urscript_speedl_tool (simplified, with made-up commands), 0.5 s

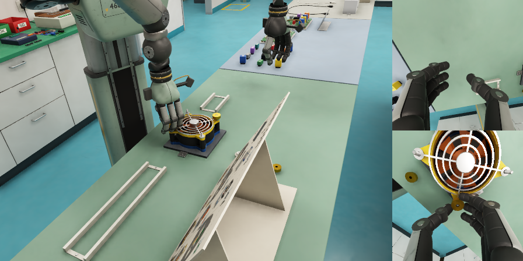R -121 494 804, 0 100 -3, 54 -3 -84, 18, tips 0 -18 145, 23 12 147, 0 18 147, -23 12 146. L 246 411 1072, -1 100 -1, -72 -1 -70, 35, tips 0 27 145, 23 -25 147, 0 -25 146, -23 -25 146. Base. Camera 573, -4 54 84, 100 8 0

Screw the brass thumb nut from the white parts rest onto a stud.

right: speedl(in_tool([0.000, 0.000, 0.000, -0.01, 0.00, 0.09]), a=5)
right: rq_move(253)
right: set_thumb([0.000, 0.022, -0.011])
right: set_index([0.000, -0.011, -0.004])
right: set_middle([0.000, -0.014, -0.005])
right: set_ring([0.000, -0.011, -0.004])
left: speedl(in_tool([0.000, 0.000, 0.000, 0.00, 0.00, 0.00]), a=5)
left: rq_move(184)
left: set_thumb([0.000, 0.000, 0.000])
left: set_index([0.000, 0.000, 0.000])
left: set_middle([0.000, 0.000, 0.000])
left: set_ring([0.000, 0.000, 0.000])
set_base([0.000, 0.000, 0.000])
